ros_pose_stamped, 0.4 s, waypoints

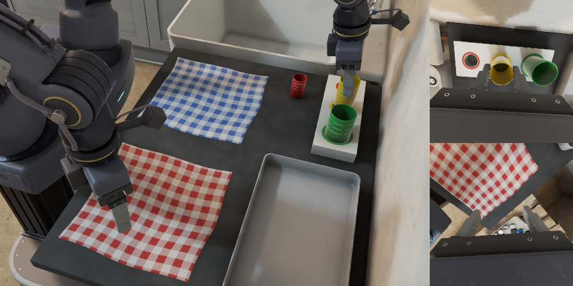R 363 -289 144, 0 0 -100, 77 -64 -1, 81. L 681 172 100, 19 0 -98, 1 -100 0, 41. Base. Camera 629 -592 676, -21 65 -73, 95 31 0
right_pose: {position: {x: 0.3630, y: -0.2893, z: 0.1437}, orientation: {x: -0.907, y: -0.422, z: 0.001, w: 0.002}}
right_gripper: {position: 0.0811}
left_pose: {position: {x: 0.6811, y: 0.1717, z: 0.1003}, orientation: {x: -0.995, y: -0.003, z: -0.097, w: 0.000}}
left_gripper: {position: 0.0412}
base: {forward: 0.0000, left: 0.0000, turn_left: 0.000}

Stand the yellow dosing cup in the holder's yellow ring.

right_pose: {position: {x: 0.3630, y: -0.2895, z: 0.1436}, orientation: {x: -0.907, y: -0.422, z: 0.001, w: 0.003}}
left_pose: {position: {x: 0.6810, y: 0.1714, z: 0.0963}, orientation: {x: -0.995, y: -0.003, z: -0.098, w: 0.001}}
left_gripper: {position: 0.0352}
base: {forward: 0.0000, left: -0.0001, turn_left: -0.001}
